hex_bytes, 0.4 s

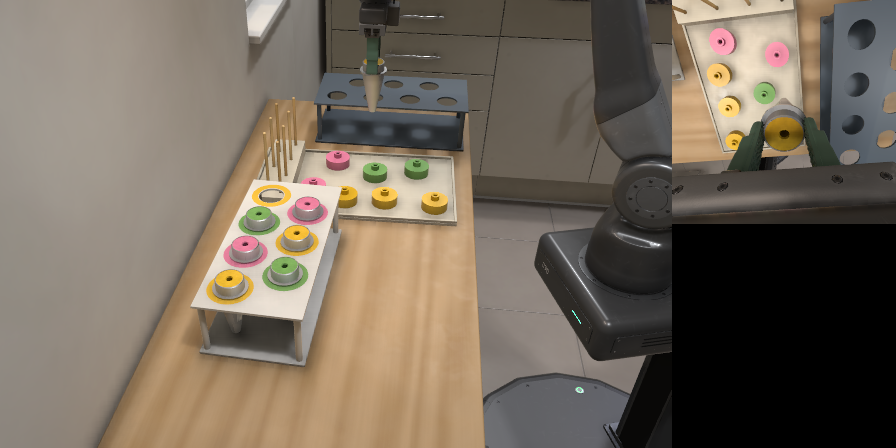R 68 503 1189, 0 100 0, 13 0 99, 41. Base. Camera 737, 0 60 80, 100 1 0

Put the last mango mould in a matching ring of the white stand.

A5B3CC832800800800B74800800800
